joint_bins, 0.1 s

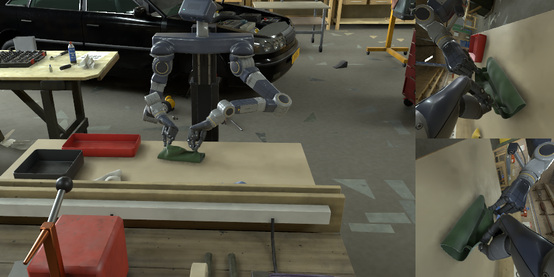R joints 85 15 -89 122 38 -74 -74, 445 -146 891, 59 -14 -79, 23 97 0, 0, tips 14 38 124, 17 50 125, 6 45 63, -10 43 56, -22 42 51. L joints 42 59 -93 103 67 -41 -59, 476 -14 890, 58 -18 -79, 24 97 -5, 0, tips 15 -39 125, 27 -48 125, 6 -50 125, -10 -43 56, -22 -42 51. Torso joints 562. Base. Camera 2185 151 1744, -90 -5 -43, -6 100 -1

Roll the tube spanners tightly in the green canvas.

118 132 136 124 129 131 131 0 128 128 128 128 128 128 128 128 128 128 128 128 128 128 128 126 129 130 124 132 128 124 0 128 128 128 128 128 128 128 128 128 128 128 128 128 128 128 128 124 128 128
